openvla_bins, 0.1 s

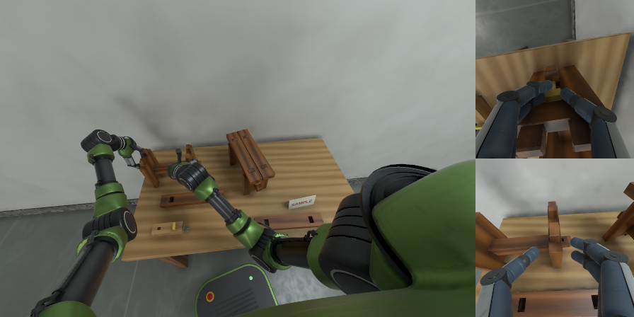R -237 21 772, -9 -21 97, 99 -11 7, 48, tips 0 -33 146, 12 32 147, -12 32 147. L -484 19 845, 13 61 78, 14 -79 59, 16, tips 0 17 145, 12 -12 145, -12 -20 147. Base. Camera 1578, 0 -63 -78

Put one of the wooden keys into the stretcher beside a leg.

128 128 128 128 128 128 97 128 128 128 128 128 128 128 128 128 128 129 130 127 130 126 2 128 128 128 128 128 128 128 128 128 128 128 128
